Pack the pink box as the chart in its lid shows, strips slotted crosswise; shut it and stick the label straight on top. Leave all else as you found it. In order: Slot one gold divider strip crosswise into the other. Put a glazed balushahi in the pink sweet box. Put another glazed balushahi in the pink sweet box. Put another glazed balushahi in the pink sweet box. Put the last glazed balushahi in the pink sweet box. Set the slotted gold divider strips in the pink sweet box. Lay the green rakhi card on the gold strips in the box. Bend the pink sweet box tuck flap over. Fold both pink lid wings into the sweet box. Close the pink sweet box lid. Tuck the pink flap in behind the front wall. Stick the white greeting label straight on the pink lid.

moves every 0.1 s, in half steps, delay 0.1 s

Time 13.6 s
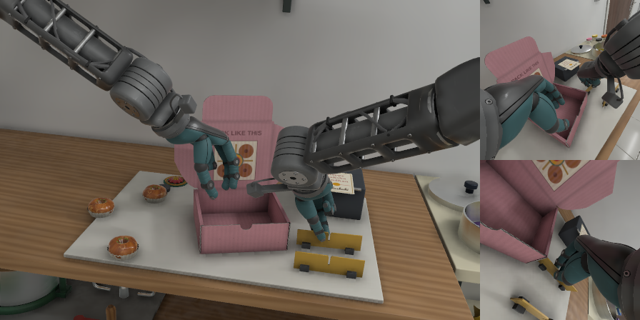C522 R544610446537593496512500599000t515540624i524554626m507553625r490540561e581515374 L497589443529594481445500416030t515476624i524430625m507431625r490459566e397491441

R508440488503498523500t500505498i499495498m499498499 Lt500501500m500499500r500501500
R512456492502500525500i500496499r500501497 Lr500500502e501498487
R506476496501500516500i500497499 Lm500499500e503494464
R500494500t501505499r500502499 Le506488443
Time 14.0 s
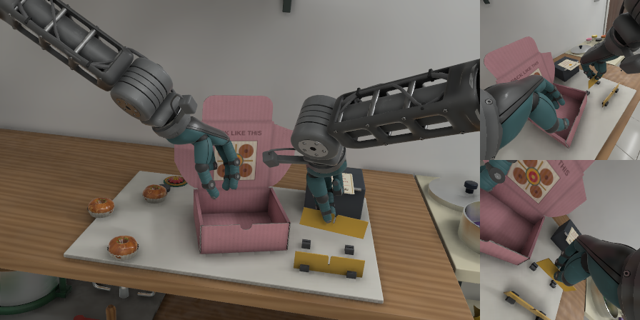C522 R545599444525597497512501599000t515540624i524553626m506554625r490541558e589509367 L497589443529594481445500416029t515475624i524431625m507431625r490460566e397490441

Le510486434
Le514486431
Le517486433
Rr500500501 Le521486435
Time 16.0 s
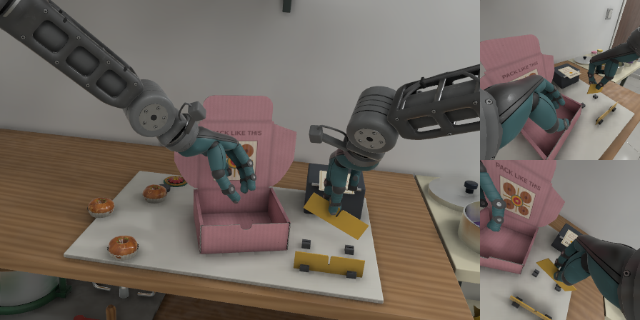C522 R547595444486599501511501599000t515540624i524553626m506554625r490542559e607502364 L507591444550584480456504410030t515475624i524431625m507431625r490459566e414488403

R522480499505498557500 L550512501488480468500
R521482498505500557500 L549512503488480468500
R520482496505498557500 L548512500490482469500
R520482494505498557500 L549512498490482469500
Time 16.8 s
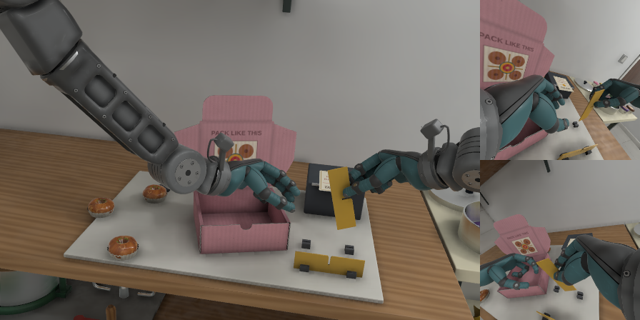C522 R553585442419558506508500600000t515540624i524553626m506554625r490542559e617493360 L529595444586550488484503401030t515475624i524431625m507431625r490459566e431503403

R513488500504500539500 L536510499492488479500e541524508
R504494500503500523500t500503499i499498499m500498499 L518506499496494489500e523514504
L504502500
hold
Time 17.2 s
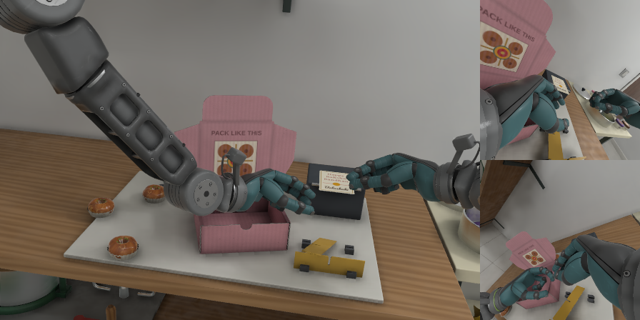C522 R555583442407537507508500600000t515542623i524551625m506552624r490542559e615497363 L535596444592538493492500400030t515475624i524431625m507431625r490459566e439508405

Rm500499500 L502500501500500500500
hold
L500500500
R499506497512492497500t500500499i499500500m500501500r500499501 L493498501
R497514492531482490500t500493501i501507501m500507501r500498504 L484494501
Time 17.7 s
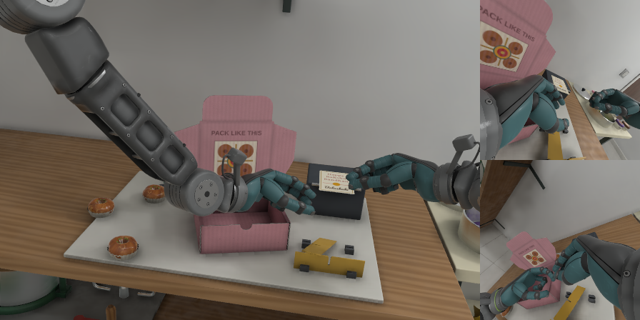C522 R555583442407537507507499600000t515542623i523551625m506552625r490542559e615497363 L535596444592538493492500400030t515475624i524431625m507431625r490459566e440508405

R494522489542476486500t500487501i502513501m500513501r500498507 L478490501
R492524488544474485500t500487501i501513500m500513500 L476490500
R494524489544474485500r500500504 L478492501
R494524489544474485500i499504500 L479490503
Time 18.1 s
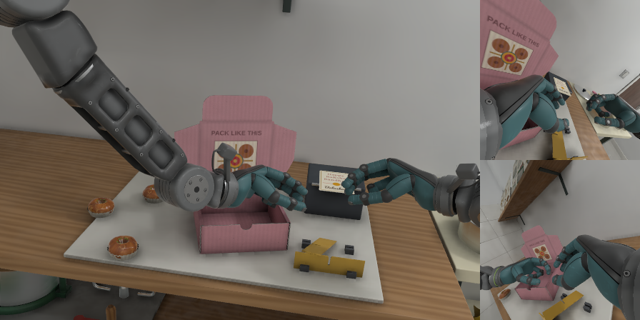C522 R554587440411545504489471595019t515530624i525564625m506564625r490540565e612502366 L531594444592538493492500400030t515475624i524431625m507431625r490459566e436507404

R494524489544474485500 L477490503
R494524489544474485500 L478490501
R494524489542474484500 L478492501
R495524487542474484500 L478492501
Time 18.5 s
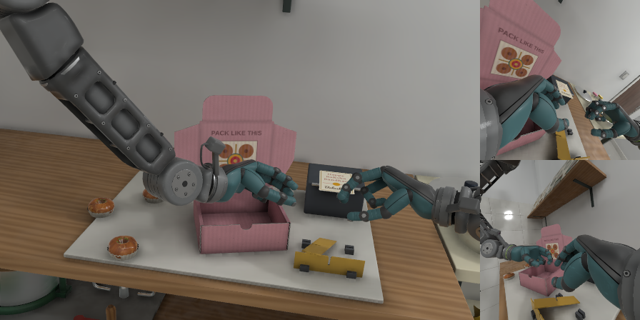C522 R553593438415553504469445577023t515528624i524566626m506566625r490540566e610508372 L526592444592538492492500400030t515475624i524431625m507431625r490459566e432504404

R492528488542474486500e488524525 L484494501
R488536488536476488500e484526530
R483548490529482489500
R481556489523486493500
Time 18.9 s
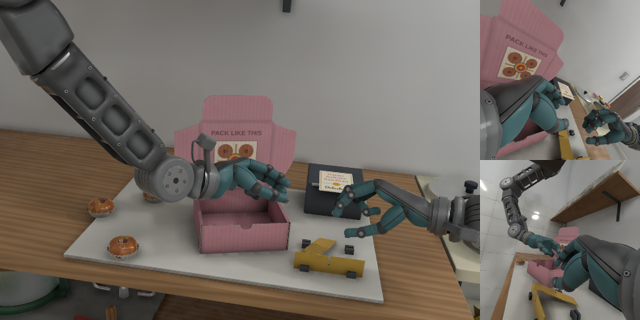C522 R551599435420560505451431553023t515528624i524566626m506566625r490540566e608513377 L524591445592538493492500400030t515475624i524431625m507431625r490459566e430503404

R482546492515492496500
R488526497506496496500
R499510497
hold
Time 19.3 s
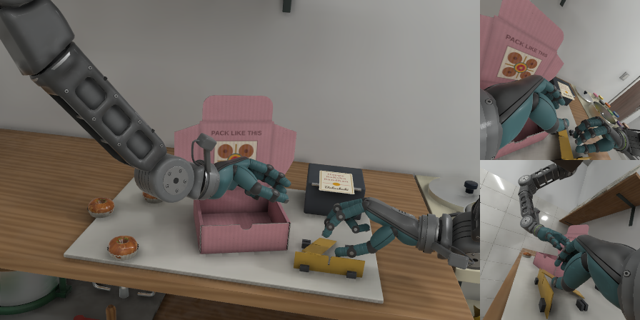C522 R548607434422562507447428544023t515528624i524566626m506566625r490540566e604518384 L524591445592538493492500400030t515475624i524431625m507431625r490459566e430503404

R500500500500500500500
hold
hold
R497508503
R490516502502500501500
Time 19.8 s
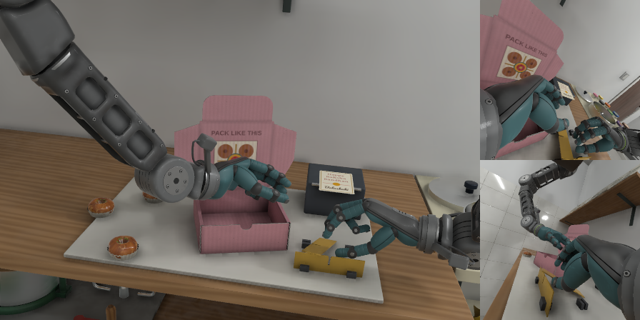C522 R548608434422562507446428544023t515528624i524566626m506566625r490540566e604518384 L524591445592538493492500400030t515475624i524431625m507431625r490459566e430503404

R483518503
R479514503501502503500
R478508505
R478506505
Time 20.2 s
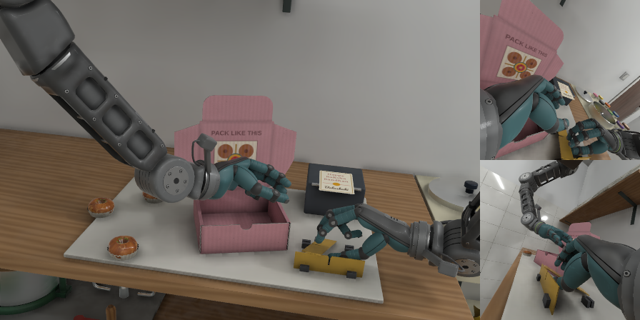C522 R545611434421561509448427544023t515528624i524566626m506566625r490540566e602520387 L524591445592538493492500400030t515475624i524431625m507431625r490459566e430503404

R482502501
R489502499
hold
hold
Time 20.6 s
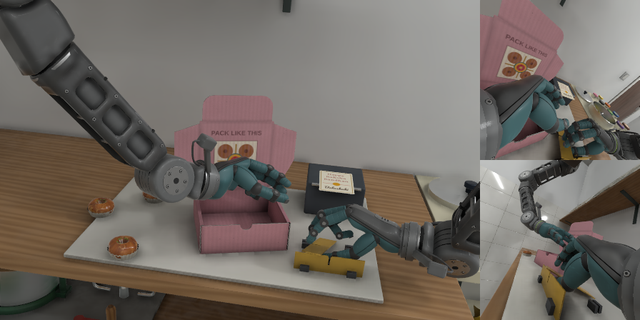C522 R541611435421561509448427544023t515528624i524566626m506566625r490540566e600521388 L524591445592538493492500400030t515475624i524431625m507431625r490459566e430503404

hold
R500498500t500502501i500497500m500499501
R499498502t500505501i500494500m500496501
R497496501t500505500
Rt500507500i500494500m500494500
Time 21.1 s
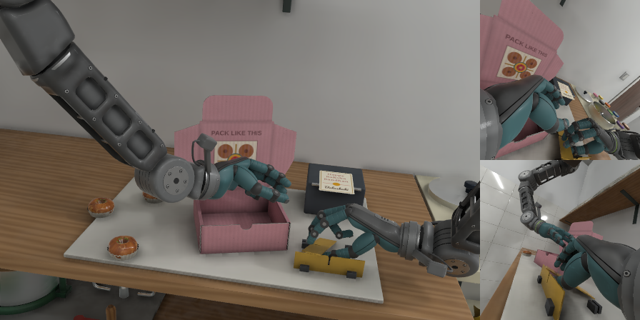C522 R541611435421561509448427544018t515530625i524562626m506564626r490540566e600521388 L524591445592538493492500400030t515475624i524431625m507431625r490459566e430503404

R498494499t500506500i500494500m500494500
R500494500t500506500i500494500m500494500
R499492502t500506500i500494500m500494500
R499492502t500506499i500494499m500494499
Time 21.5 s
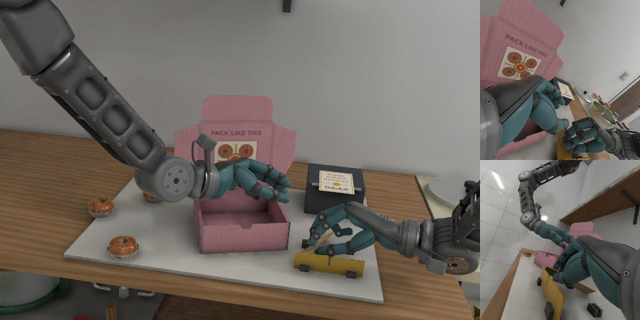C522 R541610435421561509448427544004t515537625i524555626m506557626r490540566e600520387 L524591445592538493492500400030t515475624i524431625m507431625r490459566e430503404

R499490502t500505499m500494499
R500492500t500506498i499497499m500499499r500500499
R500492500t501510496i498496498m500498498r500500497
R500492500t501514495i498495498m500497497
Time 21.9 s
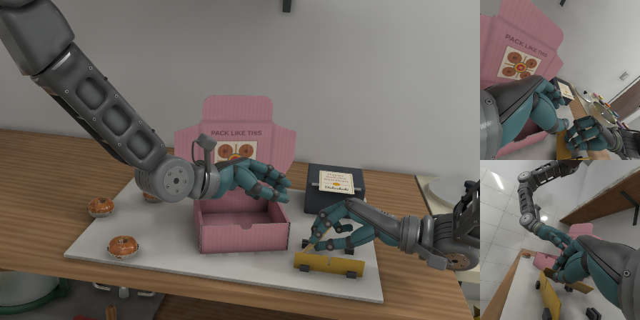C522 R541608435421561509448427544000t515540625i524553626m506554626r490540566e601519386 L524591445592538493492500400030t515475624i524431625m507431625r490459566e430503404

R500494500t501512495m500495497r500500497
Rt501512496i499494498r500500497
hold
Rt501511496r500500497
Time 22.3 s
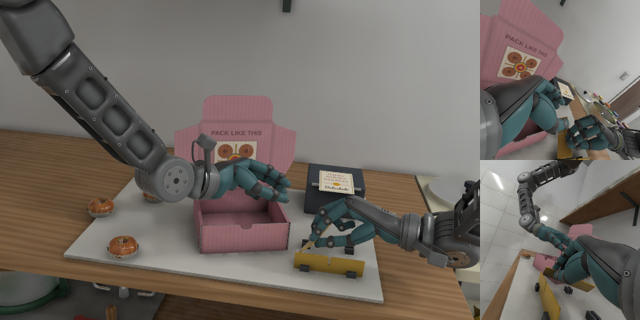C522 R541607435421561509448427544000t515541624i524553626m506554625r490540562e601519385 L524591445592538493492500400030t515475624i524431625m507431625r490459566e430503404

hold
Rr500501497
R500498500499498497500
R498482504498492486500
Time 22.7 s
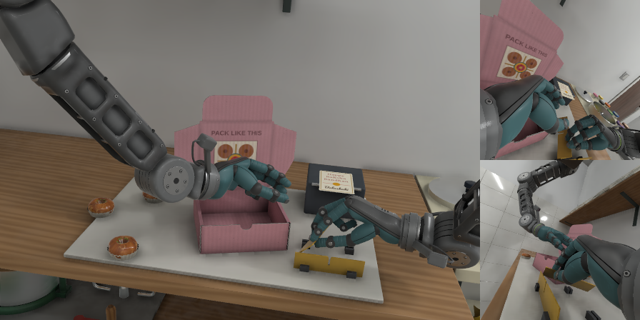C522 R541607435421561509448427544000t515541624i524553626m506554625r490541559e601519385 L524591445592538493492500400030t515475624i524431625m507431625r490459566e430503404

R498464504495486472500t502511496r500501498
R499456502493484466500
R500462496493484466500e554460469
R500476487493484466500
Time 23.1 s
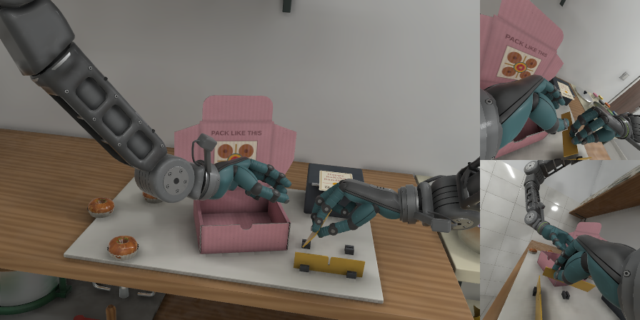C522 R541601435434575499431440540000t515541624i524553626m506554625r490542556e609513378 L524591445592538493492500400030t515475624i524431625m507431625r490459566e430503404

R501488478494486464500
R503494470493484466500
R503498469495484467500
R503500469493484466500
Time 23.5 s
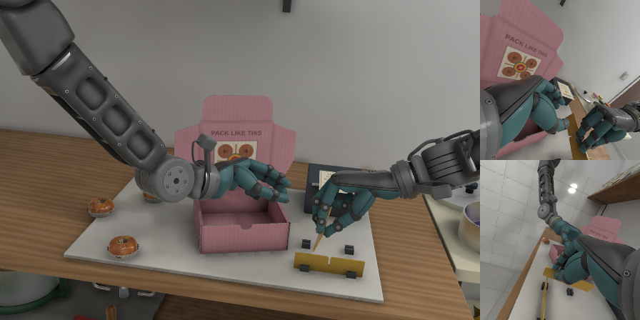C522 R542599430455589488414461534000t515541624i524553626m506554625r490542556e619506376 L524591445592538493492500400030t515475624i524431625m507431625r490459566e430503404

R502500468493484466500
R502500468493484466500
R503502470494486469500
R503502479497492479500
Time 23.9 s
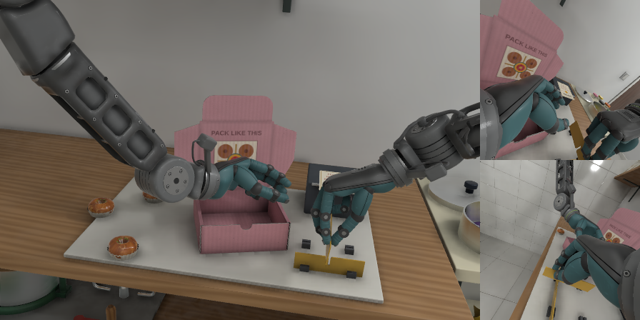C522 R543599423479596481404484525000t515541624i524553626m506554625r490542556e625504377 L524591445592538493492500400030t515475624i524431625m507431625r490459566e430503404

R502502492498496490500
R501500498
hold
R500500500501500498500
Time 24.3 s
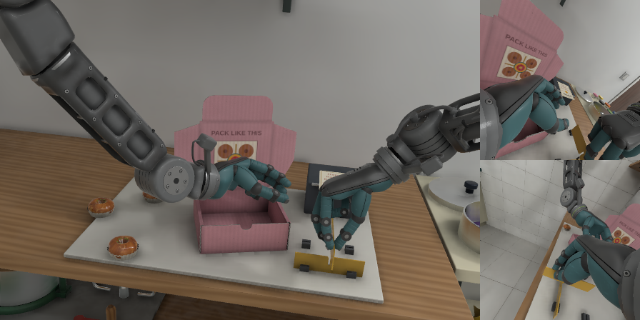C522 R544600421486597479403491522000t515541624i524553626m506554625r490542556e624504376 L524591445592538493492500400030t515475624i524431625m507431625r490459566e430503404

hold
R500500500500500500500
R500500500
hold
hold
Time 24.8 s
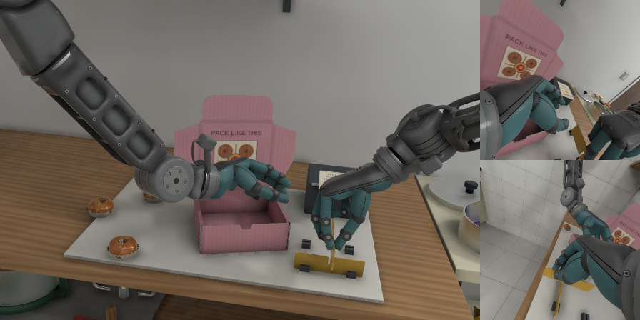C522 R544600421487597479403492522000t515541624i524553626m506554625r490542556e624504376 L524591445592538493492500400030t515475624i524431625m507431625r490459566e430503404

R499504497
R498508495501500503500
R498510495501502503500
R499510497502502501500
R499510497
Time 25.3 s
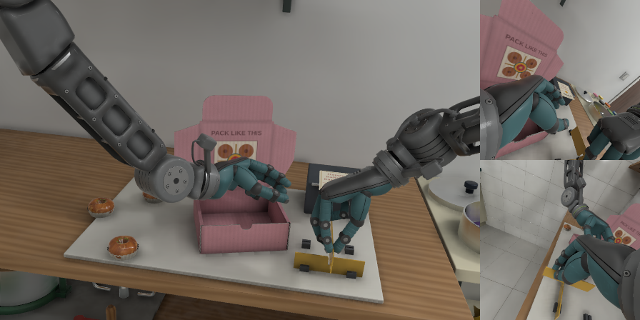C522 R544601421486597480403490522000t515541624i524553626m506554625r490542556e624504376 L524591445592538493492500400030t515475624i524431625m507431625r490459566e430503404

R499510497i498493497m499496498r500501499
R500510500
R502510501
R500512500
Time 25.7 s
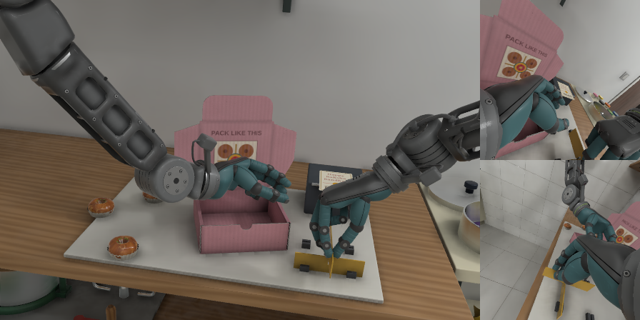C522 R544603420486597480403490523000t515541624i524552625m506554625r490543555e623504376 L524591445592538493492500400030t515475624i524431625m507431625r490459566e430503404

R500510500
R500506500
hold
hold
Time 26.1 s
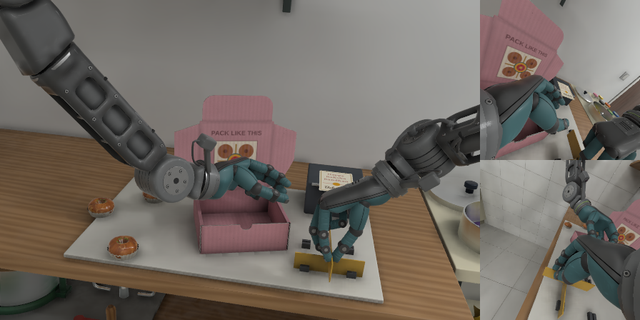C522 R544605420486597480403490523000t515541624i524552625m506554625r490543555e622505377 L524591445592538493492500400030t515475624i524431625m507431625r490459566e430503404

hold
R500502500
R500506500
R500510500
R499512502
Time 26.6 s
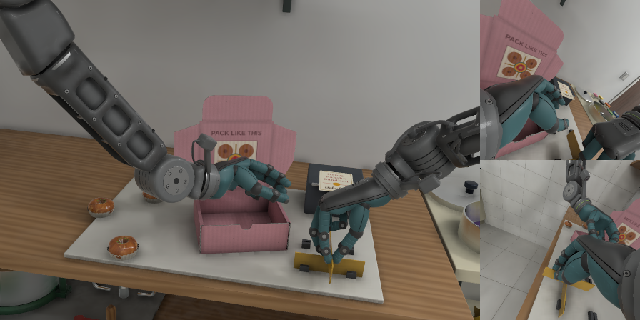C522 R544606420486597480403490523000t515541624i524552625m506554625r490543555e622506377 L524591445592538493492500400030t515475624i524431625m507431625r490459566e430503404

R499510502
R500510500
R500510500499500502500
R500510500
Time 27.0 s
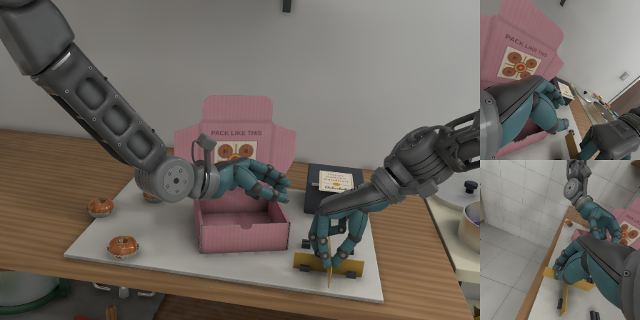C522 R544608420486597480403490523000t515541624i524552625m506554625r490543555e621507377 L524591445592538493492500400030t515475624i524431625m507431625r490459566e430503404

R502510501
R501512498
R500512500
R499510502
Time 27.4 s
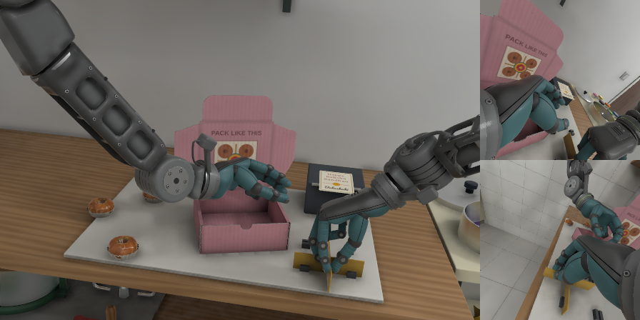C522 R544610420485597480403490523000t515541624i524552625m506554625r490543555e620508378 L524591445592538493492500400030t515475624i524431625m507431625r490459566e430503404

R500508500
R500500500
hold
hold
